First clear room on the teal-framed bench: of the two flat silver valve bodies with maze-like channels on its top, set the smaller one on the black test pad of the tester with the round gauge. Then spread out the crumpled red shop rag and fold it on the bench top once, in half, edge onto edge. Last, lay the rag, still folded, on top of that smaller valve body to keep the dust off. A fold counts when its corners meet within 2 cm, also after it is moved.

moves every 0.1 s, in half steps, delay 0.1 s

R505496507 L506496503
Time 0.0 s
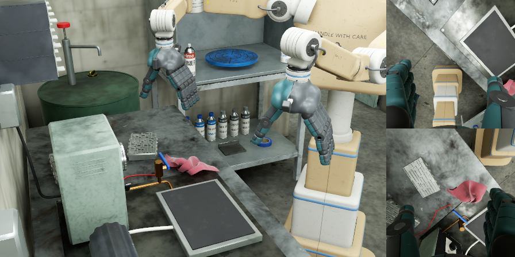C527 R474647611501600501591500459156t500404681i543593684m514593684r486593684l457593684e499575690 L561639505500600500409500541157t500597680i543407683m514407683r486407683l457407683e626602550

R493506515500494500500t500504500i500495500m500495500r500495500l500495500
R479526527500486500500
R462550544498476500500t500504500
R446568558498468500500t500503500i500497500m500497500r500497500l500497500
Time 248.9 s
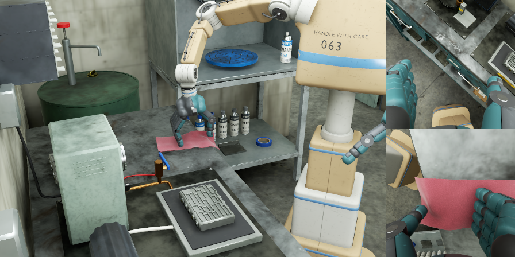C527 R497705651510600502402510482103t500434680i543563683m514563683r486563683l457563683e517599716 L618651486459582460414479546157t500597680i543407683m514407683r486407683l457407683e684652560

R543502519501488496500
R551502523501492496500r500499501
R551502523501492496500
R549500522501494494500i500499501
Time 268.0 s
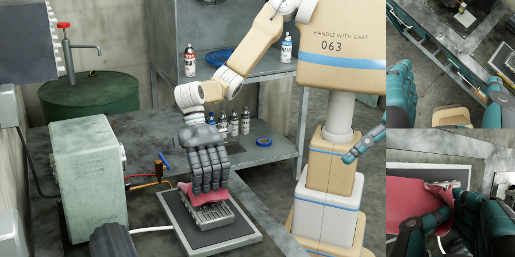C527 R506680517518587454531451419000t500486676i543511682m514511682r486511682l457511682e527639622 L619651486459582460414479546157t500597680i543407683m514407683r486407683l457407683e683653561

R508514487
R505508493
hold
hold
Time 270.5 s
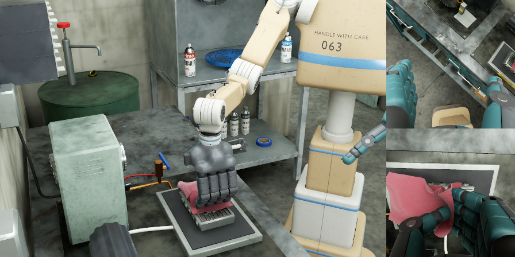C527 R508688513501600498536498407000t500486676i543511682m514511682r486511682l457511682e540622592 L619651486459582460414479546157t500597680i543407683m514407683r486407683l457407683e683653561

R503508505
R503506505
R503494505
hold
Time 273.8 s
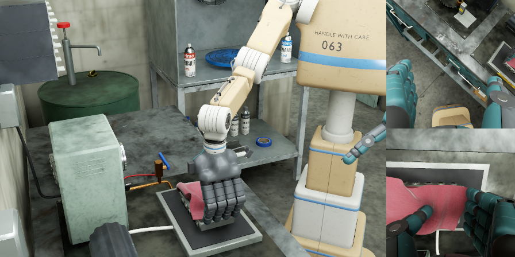C527 R511690505500600499536499407071t500446680i543543684m514543684r486543684l457543684e543609582 L619651486459582460414479546157t500597680i543407683m514407683r486407683l457407683e683653561

R507498509t500512499i500494499m500494499r500494499l500494499
Rt500520498i500491499m500491499r500491499l500491499
Rt500522497i500491499m500491499r500491499l500491499
Rt500515498i500493499m500493499r500493499l500493499
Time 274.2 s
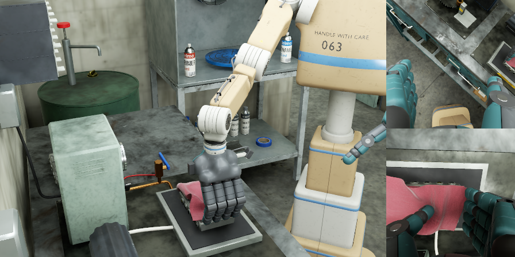C527 R511690504500600499537499407060t500453679i543539683m514539683r486539683l457539683e544607581 L619651486459582460414479546157t500597680i543407683m514407683r486407683l457407683e683653561

Rt500508500i500494500m500494500r500494500l500494500
Rt500502501i500495500m500495500r500495500l500495500
Rt500499502
R506490511
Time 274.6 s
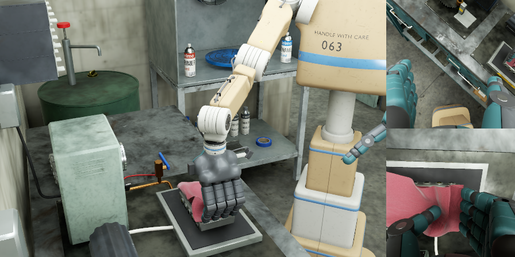C527 R511690504500600498537498407039t500465678i543530683m514530683r486530683l457530683e544607581 L619651486459582460414479546157t500597680i543407683m514407683r486407683l457407683e683653561

R504478511494502497500t500495501i500504501m500504501r500504501l500504501
R504464513490502496500t500489501i500513501m500513501r500513501l500513501
R503454519488502496500t500486501i500517501m500517501r500517501l500517501
R502452523487500496500t500488501i500514500m500514500r500514500l500514500
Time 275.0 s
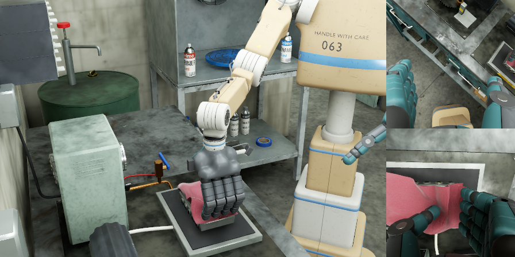C527 R511687505502600495536495407045t500462679i543533683m514533683r486533683l457533683e542614585 L619651486459582460414479546157t500597680i543407683m514407683r486407683l457407683e684653561

R501452531487500494500i500508500m500508500r500508500l500508500
R499454540485500493500
R499460542487500494500t500497500
R498468538489500494500
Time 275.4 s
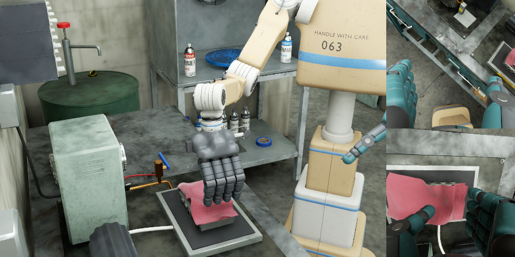C527 R511677510505599484535484408069t500451680i543547683m514547683r486547683l457547683e537626597 L619651486459582460414479546157t500597680i543407683m514407683r486407683l457407683e684653561

R501480520
R501492508
hold
hold
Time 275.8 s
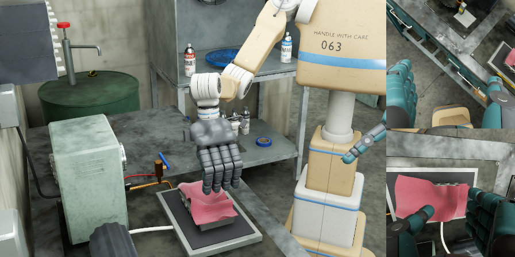C527 R510673515507598479535478409071t500450680i543547683m514547683r486547683l457547683e534631604 L619651486459582460414479546157t500597680i543407683m514407683r486407683l457407683e683653561

hold
hold
hold
R504494503
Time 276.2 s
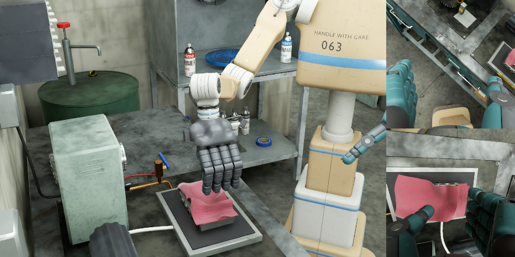C527 R510673515507598480535478409071t500450680i543547683m514547683r486547683l457547683e534630603 L619651486459582460414479546157t500597680i543407683m514407683r486407683l457407683e683653561

hold
hold
hold
R499500504502500500500t500503500i500497500m500497500r500497500l500497500
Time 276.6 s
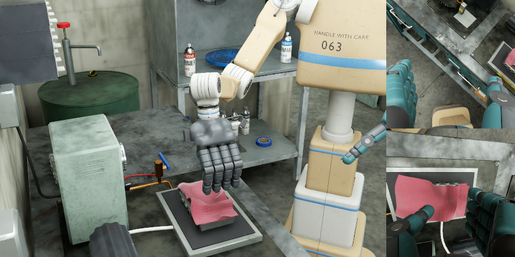C527 R511673515507598480535478409071t500450680i543547683m514547683r486547683l457547683e534630603 L619651486459582460414479546157t500597680i543407683m514407683r486407683l457407683e683653561

R497504506504500501500t500508500i500492500m500492500r500492500l500492500
R497506506506500501500t500512500i500488500m500488500r500488500l500488500
R499506504506500503500t500512500i500488500m500488500r500488500l500488500
R499506504506500503500t500512500i500488500m500488500r500488500l500488500
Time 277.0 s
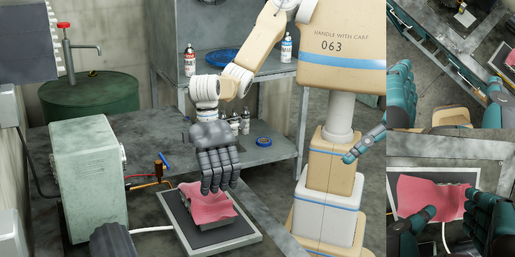C527 R509675515506598483535482408053t500458680i543537684m514537684r486537684l457537684e534629602 L619651486459582460414479546157t500597680i543407683m514407683r486407683l457407683e683653561

R497504504506500503500t500512500i500488500m500488500r500488500l500488500
R497504506506500503500t500512500i500488500m500488500r500488500l500488500
R497504506506500503500t500512500i500488500m500488500r500488500l500488500
R497506506506500503500t500512500i500495500m500495500r500495500l500495500
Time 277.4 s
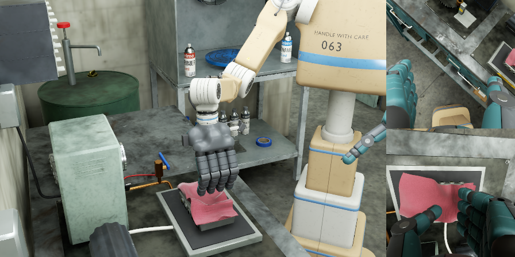C527 R509676516505599487535486407030t500469680i543524684m514524684r486524684l457524684e535628600 L619651486459582460414479546157t500597680i543407683m514407683r486407683l457407683e683653561

R497506504506500503500t500505500i500495500m500495500r500495500l500495500
R497506504t500505500i500497500m500497500r500497500l500497500
R497504504504500501500t500503499i500498500m500498500r500498500l500498500
R497504506506500503500t500510497i500496499m500496499r500496499l500496499
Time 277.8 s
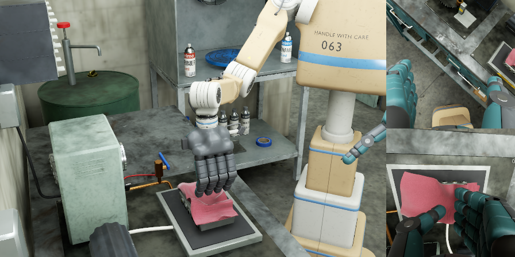C527 R507679516504600492535491407015t500477680i543518684m514518684r486518684l457518684e536626598 L619651486459582460414479546157t500597680i543407683m514407683r486407683l457407683e683653561

R499504504506500503500t500501500i500499500m500499500r500499500l500499500
R499506506506500503500t500507498i500497499m500497499r500497499l500497499
R499506504506500503500t500499501i500501500m500501500r500501500l500501500
R499508504504500503500
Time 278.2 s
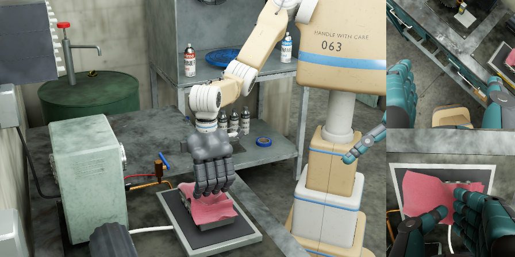C527 R506681517502600496536495407009t500481679i543516683m514516683r486516683l457516683e536625597 L619651486459582460414479546157t500597680i543407683m514407683r486407683l457407683e683653561

R499510504504500501500
R499516506502500500500
R501520504
R503524505
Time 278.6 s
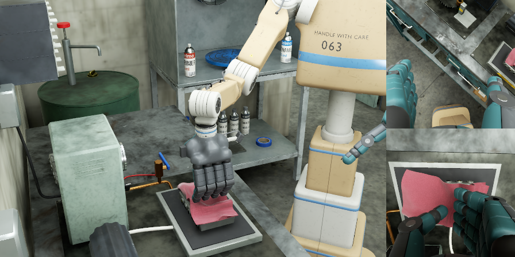C527 R506684517502600498536498407011t500480680i543517683m514517683r486517683l457517683e537624595 L619651486459582460414479546157t500597680i543407683m514407683r486407683l457407683e683653561

R501520504
R501512504
hold
hold
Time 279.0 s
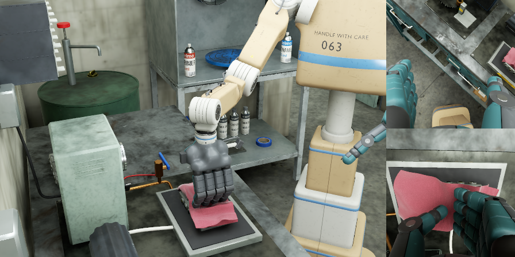C527 R506689517501600498536497407011t500480680i543517683m514517683r486517683l457517683e538625595 L619651486459582460414479546157t500597680i543407683m514407683r486407683l457407683e683653561

R503494505
hold
R503498505
R503502505
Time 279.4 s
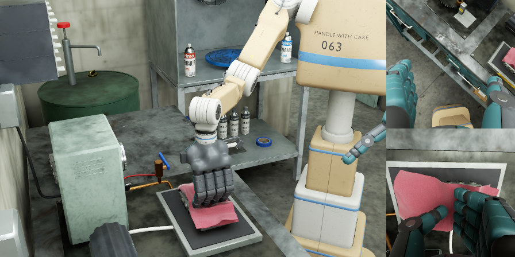C527 R506689517501600498536497407011t500480680i543517683m514517683r486517683l457517683e538625595 L619651486459582460414479546157t500597680i543407683m514407683r486407683l457407683e683653561

R503504505
R503504505
R503504505
hold
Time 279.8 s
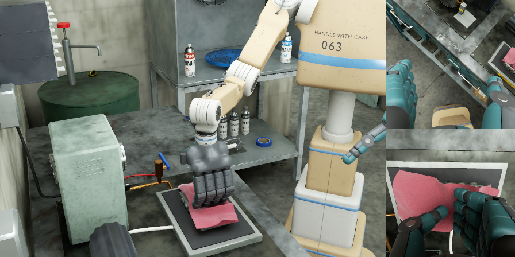C527 R506689517501600498536497407011t500480680i543517683m514517683r486517683l457517683e538625595 L619651486459582460414479546157t500597680i543407683m514407683r486407683l457407683e683653561

R504504503
Rt500498501
hold
R503504505
R503504505500500500500
R503504505502500502500
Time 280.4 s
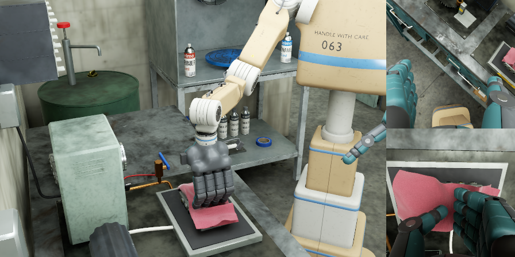C527 R506689517501600498536498407011t500480680i543517683m514517683r486517683l457517683e538624595 L619651486459582460414479546157t500597680i543407683m514407683r486407683l457407683e683653561

R504504503506500503500
R504502503508500503500t500498501
R503502505506500503500t500495502i500503501m500503501r500503501l500503501
R503504509t500494502i500504501m500504501
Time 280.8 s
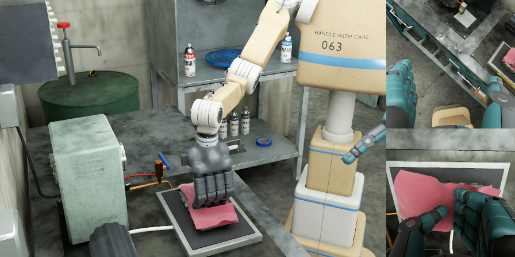C527 R506690516500600502536502407011t500480680i543517683m514517683r486517683l457517683e539621592 L619651486459582460414479546157t500597680i543407683m514407683r486407683l457407683e683653561

R500504510t500494501i500505501m500505500l500505500
R500502512t500492501i500507501m500507501r500505501l500507501
R500504514t500493500i500505501m500505500r500503500l500505500
R500504514t500489500i500509501m500509500r500507500l500509500
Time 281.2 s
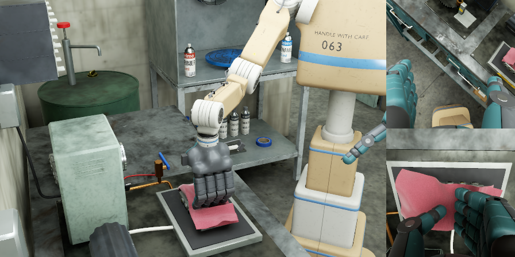C527 R505689517499600503536503407018t500476681i543520683m514520683r486520683l457520683e539622592 L619651486459582460414479546157t500597680i543407683m514407683r486407683l457407683e683653561

R500504512500500500500t500493500i500506501m500506500r500504500l500506500
R500504512t500492500i500511501m500511500r500509500l500510500
R500504512t500498499l500509500
R502504511500500500500i500509500m500509500r500507500l500508500
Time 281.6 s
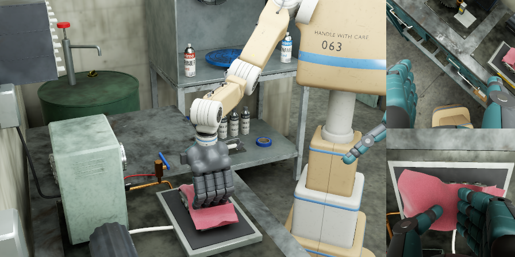C527 R505690519499600502536502407031t500469681i543526683m514526683r486526683l457526683e538623594 L619651486459582460414479546157t500597680i543407683m514407683r486407683l457407683e683653561

hold
Rt500503499i500501500m500501500r500499500l500501500
Rt500509498i500495500m500495500r500495500l500495500
Rt500500501i500496501m500496501r500496501l500496501
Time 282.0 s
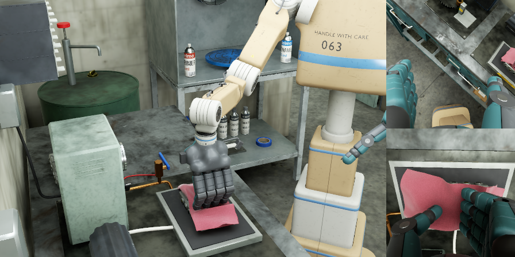C527 R505690519499600502536502407038t500468680i543532683m514532683r486532683l457532683e538624595 L619651486459582460414479546157t500597680i543407683m514407683r486407683l457407683e683653561

R503502505t500503499i500499500m500499500r500499500l500499500
Rt500510497i500497499m500497499r500497499l500497499
Rt500514496i500495499m500495499r500495499l500495499
Rt500511497i500496499m500496499r500496499l500496499
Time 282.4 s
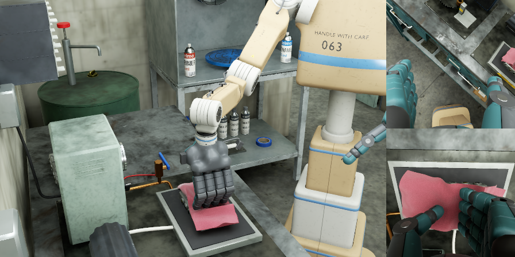C527 R505690519500600502536502407030t500473679i543529683m514529683r486529683l457529683e538624595 L619651486459582460414479546157t500597680i543407683m514407683r486407683l457407683e683653561

R500502510t500501500i500501500m500501500r500501500l500501500
R500502512500500500500t500490502i500504501m500504501r500504501l500504501
R500500512t500480503i500510501m500510501r500510501l500510501
R500502512500500500500t500487503i500503501m500503501r500503501l500503501
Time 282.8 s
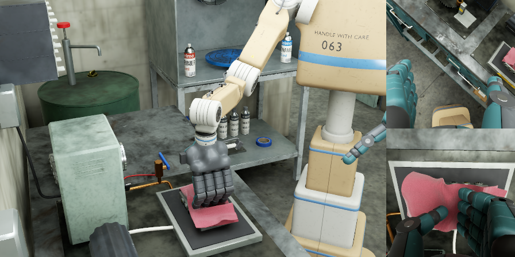C527 R505690519500600501536501407022t500479677i543527682m514527682r486527682l457527682e538625595 L619651486459582460414479546157t500597680i543407683m514407683r486407683l457407683e683653561

R500502512t500487502i500508501m500508501r500507501l500508501
R500502510t500493501i500505501m500505501r500503501l500505501
R500502512t500488501i500511501m500511501r500508501l500511501
R500502512t500492501i500507501m500507501r500503501l500507501
